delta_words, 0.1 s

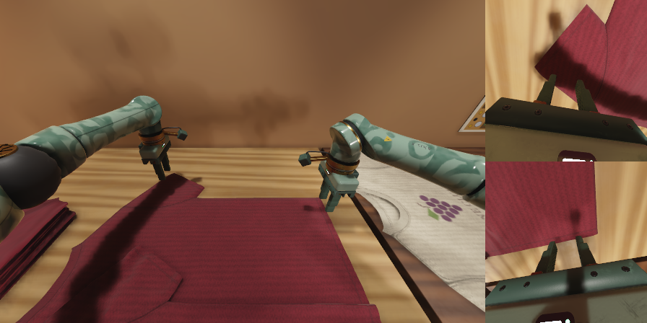R 238 394 356, 1 100 0, 0 0 100, 37. L -265 391 483, 0 100 0, -1 0 -100, 38. Base. Head 0 36. Camera 461, 0 58 81, 100 0 0

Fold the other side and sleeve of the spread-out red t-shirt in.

R right 0 L up 1 near 1 tipaway 0 B513500500
